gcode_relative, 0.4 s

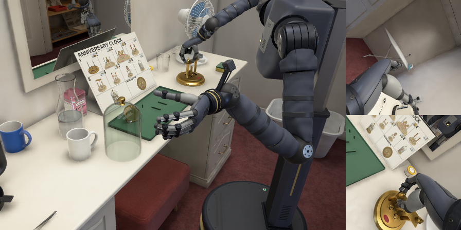R 408 -430 134, -1 -1 -100, 100 -1 -1, 24, tips 15 27 124, 24 66 126, 7 67 125, -10 40 66, -21 39 59. L 446 562 390, 97 20 12, 19 -98 10, 96, tips 15 12 123, 21 -106 124, 4 -106 125, -13 -107 122, -28 -104 102. Camera 372 1229 762, 5 -86 -51, -99 -9 5

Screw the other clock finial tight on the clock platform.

T1 G91 G1 X0.4 Y-0.8 Z0.6 A0.0 B-0.2 C8.3 S24.2
T2 G91 G1 X0.1 Y0.0 Z0.0
